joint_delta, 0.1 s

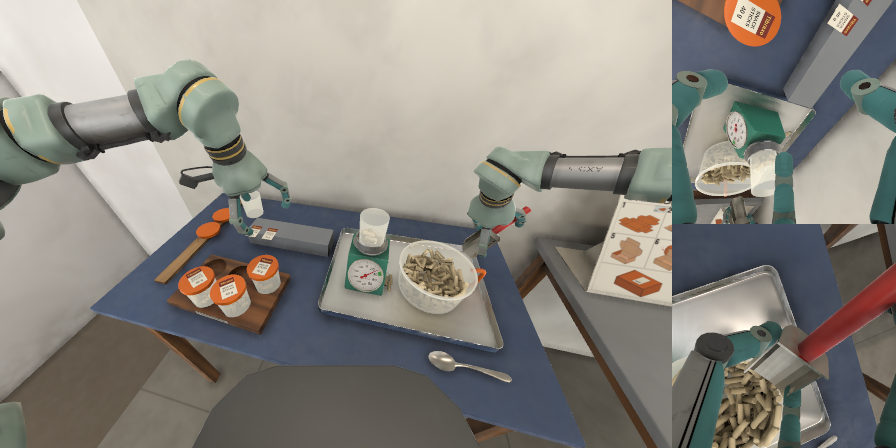R joints 118 49 -128 100 -130 91 -5, 566 -406 961, 28 -37 -88, -87 -49 -7, 89, tips 0 -11 147, 68 41 144, -54 42 145. L joints 112 40 -92 107 -117 106 79, 516 170 1069, 26 -6 -96, 69 71 14, 97, tips 0 56 147, 49 -28 147, -49 -28 147. Torso joints 324. Base. Head 0 40. Camera 111 -1 1368, 76 0 -65, 0 -100 0

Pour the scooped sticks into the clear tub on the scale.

R522477508533506535523485t500522486i498490502m505479502 L500500500500500500500501t500501500i501500500m500500500 B500500500 E500500
